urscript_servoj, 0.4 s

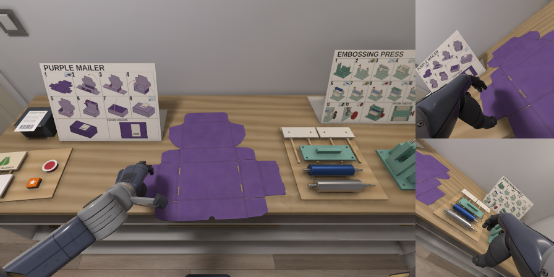R joints 90 41 -19 104 59 -114 -35, 291 -518 232, 6 1 -100, 100 1 6, 68, tips 15 6 125, 24 88 126, 6 91 125, -10 40 66, -22 39 59. L joints 91 46 -126 127 -4 -64 60, 404 186 80, 21 -2 -98, -98 -4 -20, 68, tips 15 -6 125, 24 -89 126, 6 -91 125, -10 -40 65, -21 -39 59. Torso joints 600. Base. Head 0 50. Camera 109 -1 657, 64 0 -77, 0 -100 0
servoj([1.5757, 0.7192, -0.3246, 1.8229, 1.0271, -1.9899, -0.6166]) # right
rq_move(74) # right
set_thumb([0.015, 0.006, 0.125]) # right
set_index([0.024, 0.088, 0.126]) # right
set_middle([0.006, 0.091, 0.125]) # right
set_ring([-0.010, 0.040, 0.066]) # right
set_little([-0.022, 0.039, 0.059]) # right
servoj([1.5823, 0.8011, -2.2005, 2.2092, -0.0689, -1.1147, 1.0451]) # left
rq_move(74) # left
set_thumb([0.015, -0.006, 0.125]) # left
set_index([0.024, -0.089, 0.126]) # left
set_middle([0.006, -0.091, 0.125]) # left
set_ring([-0.010, -0.040, 0.065]) # left
set_little([-0.021, -0.039, 0.059]) # left
set_torso([0.600])
set_base([0.000, 0.000, 0.0000])
set_head([0.0000, 0.8711])

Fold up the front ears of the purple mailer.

servoj([1.4622, 0.5165, -0.3941, 2.1032, 0.9396, -1.9412, -0.4403]) # right
rq_move(88) # right
set_thumb([0.015, 0.010, 0.124]) # right
set_index([0.023, 0.085, 0.126]) # right
set_middle([0.006, 0.086, 0.125]) # right
set_ring([-0.010, 0.040, 0.065]) # right
set_little([-0.022, 0.038, 0.059]) # right
servoj([1.5903, 0.8009, -2.2469, 2.1701, -0.1150, -1.0788, 1.0883]) # left
rq_move(89) # left
set_thumb([0.015, -0.011, 0.125]) # left
set_index([0.023, -0.085, 0.125]) # left
set_middle([0.006, -0.086, 0.125]) # left
